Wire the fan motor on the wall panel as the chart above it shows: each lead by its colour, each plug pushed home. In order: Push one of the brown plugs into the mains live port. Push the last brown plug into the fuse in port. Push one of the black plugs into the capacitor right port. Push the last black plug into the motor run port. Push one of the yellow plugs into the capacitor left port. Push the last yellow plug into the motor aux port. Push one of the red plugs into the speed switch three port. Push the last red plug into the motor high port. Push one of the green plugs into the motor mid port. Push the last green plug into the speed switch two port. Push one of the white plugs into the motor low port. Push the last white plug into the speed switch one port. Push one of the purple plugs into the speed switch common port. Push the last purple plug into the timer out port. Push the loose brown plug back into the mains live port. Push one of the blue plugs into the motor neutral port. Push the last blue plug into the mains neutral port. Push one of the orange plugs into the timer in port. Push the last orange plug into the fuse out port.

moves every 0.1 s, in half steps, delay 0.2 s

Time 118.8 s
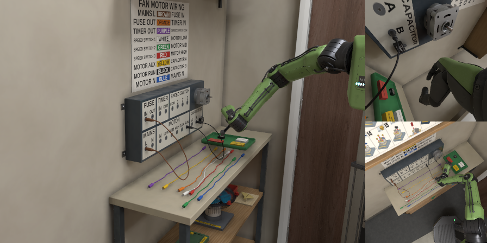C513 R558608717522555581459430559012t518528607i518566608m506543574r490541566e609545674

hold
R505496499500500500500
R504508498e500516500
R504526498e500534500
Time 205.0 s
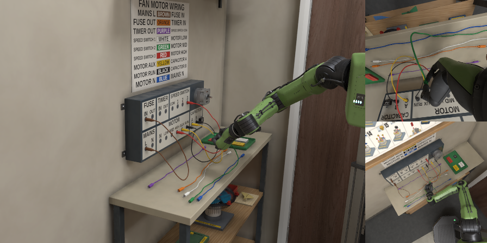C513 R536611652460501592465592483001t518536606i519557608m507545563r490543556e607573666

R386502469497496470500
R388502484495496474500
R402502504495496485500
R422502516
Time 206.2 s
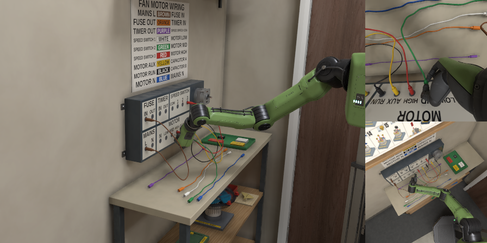C513 R497611651458517589490597477000t518536606i519557608m507545563r490544555e584585635

R492502498498502499500r500499501
R484502500496504500500
R481502500
R487502499
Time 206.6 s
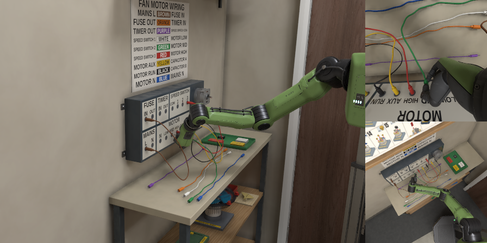C513 R496612652460518590490597476001t518535606i519557607m507545564r490542557e583584634

R491502499499500502500
R492500498
R494500499
Rt500504499i500496498
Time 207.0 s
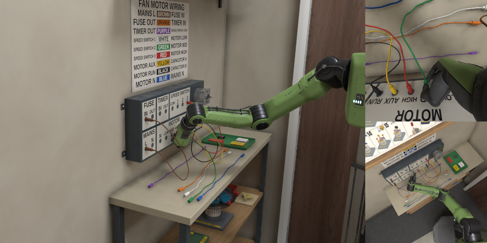C513 R494612652460519590490596475001t518535606i519558607m507545564r490542557e582584633

Rt500505499i501495498r500501499
Rt500506498i501494497
Rt501508497i502492496
Rt501514493i503486492r500499501
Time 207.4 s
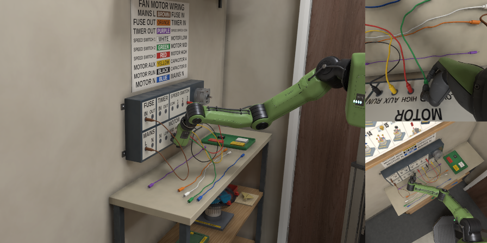C513 R493612652460519589490596475001t519536606i519558607m507545564r490543556e581583633

Rt502519489i504482488
R498502496t502519488r499500500
Ri504481487m500500499r500501499
R494502499
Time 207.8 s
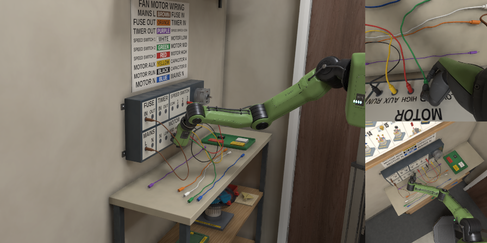C513 R493612652460519589490596475000t519536606i518558607m507545564r490542557e581583633

R491500499
R490500501
R487502502499500502500
R490502501
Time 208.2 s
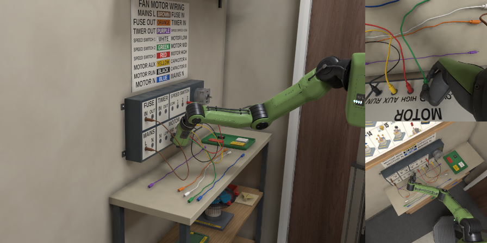C513 R493612653460520589490596474000t520536606i519558607m507545563r490543556e581583633

hold
R496502500
R499502497
hold
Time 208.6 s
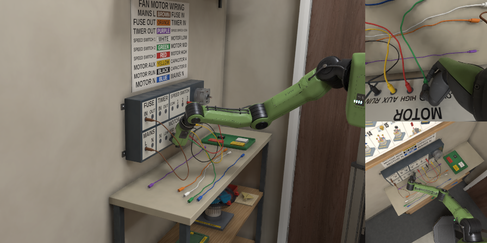C513 R492612653459520589489596474000t520536606i519558607m507545563r490543556e580583632

hold
hold
R499500497501502498500t500511494i502489494
Rt500501500i500499500
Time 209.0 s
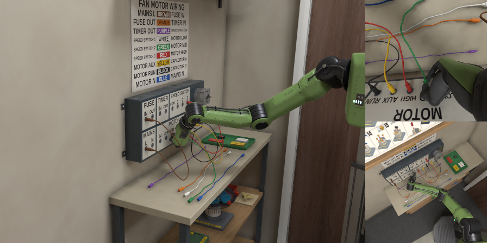C513 R492612653459520589489596474000t520536606i519558607m507545563r490543556e581583633

R499502497t500498500i499501500
Rt500497500i499503500
Rt500496501i499504499
Rt500497500
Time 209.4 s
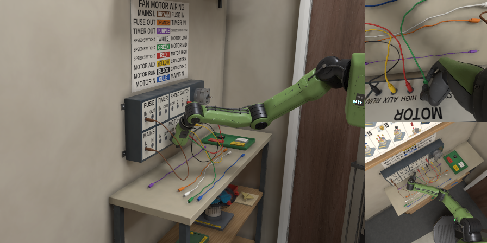C513 R492612653460520590490596474002t520535606i519559608m507545563r490543556e580583632

Ri499502500m500499503r500499503
Rt499499500m500499506r500499505
R501502494r500499505
R504504493t498500500m500500506r500499505
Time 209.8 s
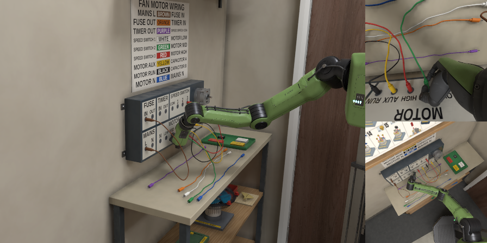C513 R492612653460520590490596474007t520532606i518562607m507544564r490543558e580583632

R506506494t498505500i500496501m500500506r500498506
Rt499505500
Ri500495500r500499502
Rt501498500i501494500
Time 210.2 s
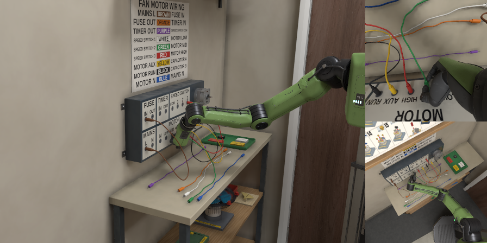C513 R493612653460520590489596474002t517534607i518560608m507544573r490540566e581583633

Ri500499499
Rt501506496i501494496m500500499r500500499
Rt501515492i502488492m500500497r500500497
Rt502520488i504483489
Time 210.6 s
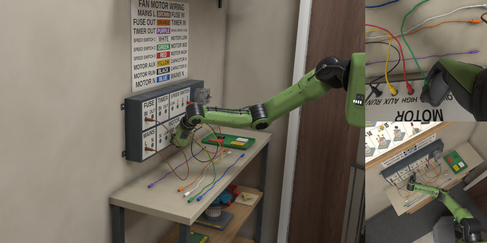C513 R493612653460520590490596474003t518533607i518557608m507544574r490540566e581583633

Rm500500497r500500497
Rt502521488i500482488m500500497r500500497
R496502495m500500497r500500497
R489500498t504521487i504481487m500500497r500500497
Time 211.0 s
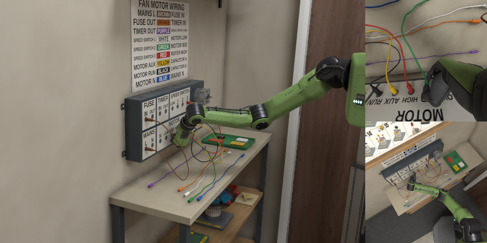C513 R493612653461520590489596474000t517535606i519556608m507544569r490540562e581583633

R483500501i504481486m500500497r500501497
R479500504499498502500
R477502507m500500497r500501498
R475500511499500502500
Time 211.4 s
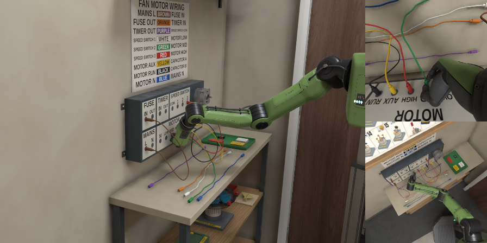C513 R492612653460520589490596474000t519535606i519556608m507544566r490541558e580583632

R478500510
R483500506499500502500m500501499r500501499
R488500504
R495500501
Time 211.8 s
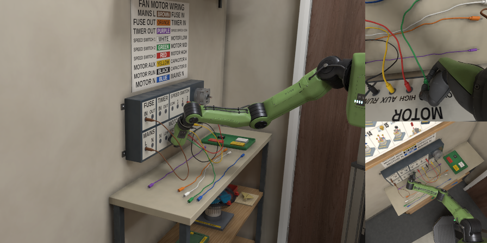C513 R490612654460521589489596473000t521535606i519556607m507544564r490541557e579582631

R497500501502500501500
hold
hold
R501500498
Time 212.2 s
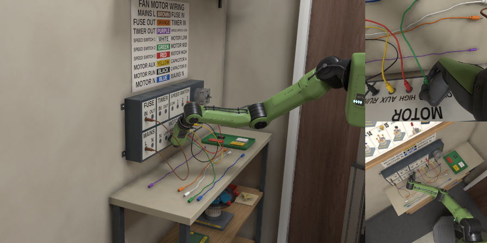C513 R490612654460520589489596473001t521535606i519556608m507545563r490542556e579582632

R504502498t499516491i503485491r500501499
R504502498t500505497i501494497r500501500
Rt500499500i500500499r500499500
Rt501497500i500502499r500499501
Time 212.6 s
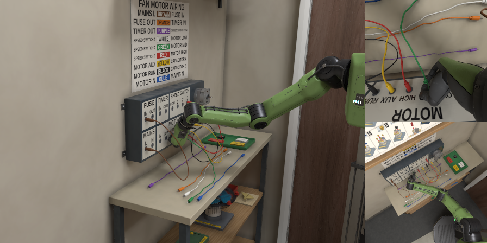C513 R491612654460520589489596473001t521535607i519556608m507545563r490543556e580582632

Rt501496501i500503499
Rt501495501i500504500
Rt499498499i499505500m500500501r500500501
Rt497500499m500499505r500499504
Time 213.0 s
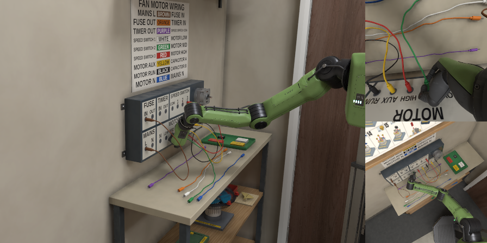C513 R491612654460520589489596474006t522531607i518559607m507545563r490542557e580582632

R501500491t497499499i499504500m500498507r500498506
R510496476t497499500m500499507r500498506
R520494459499500497500i500502500m500500506r500499505
R534492451r500500503
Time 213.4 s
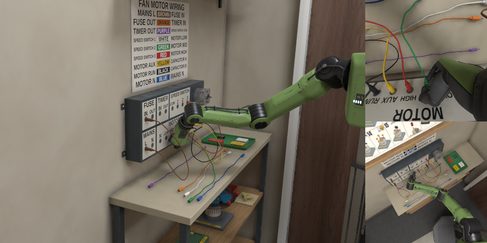C513 R492612652460520589489596473010t519529606i518565608m507543570r490540562e580583632

R546494446498502499500
R561500437493512508500
R570504426482524517500r500500501
R565508423475534527500
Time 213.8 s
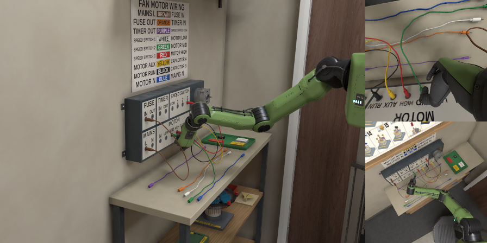C513 R502611642462522590487595471011t518529606i518565608m507543574r490540565e585587632

R555512424468540534500
R545514425464544537500m499500501
R541514429462546536500
R535514430462544533500
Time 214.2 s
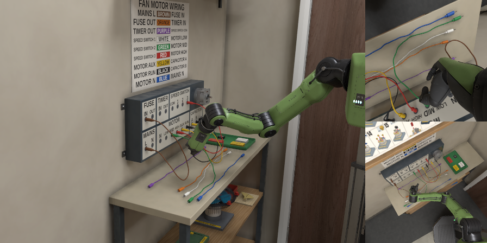C513 R515613627480536591456580459011t518529606i518565608m506543574r490540566e590593631

R533518429462544533500
R529520429460544532500
R526522429458544531500
R520526428457544528500
